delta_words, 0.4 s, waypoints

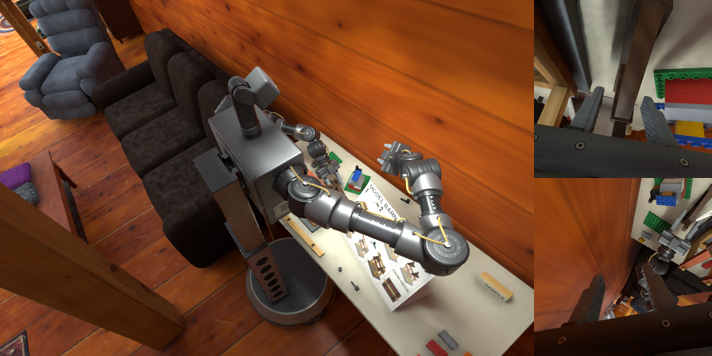R 270 935 800, -15 58 80, -48 67 -57, 49. L 104 1282 926, 36 74 -56, 84 0 54, 49. Base. Camera 2105, -15 77 62, 98 19 0

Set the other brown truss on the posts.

R right 0 L down 1 tipaway 0 close 40
